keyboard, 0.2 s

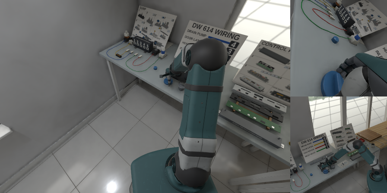R 171 643 662, 7 100 1, -4 0 100, 66, tips 15 5 125, 21 88 125, 4 83 125. Base. Camera 657, 0 78 62, 100 0 0

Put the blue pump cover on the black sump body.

> x5 index 0 -2 0 middle 0 1 0
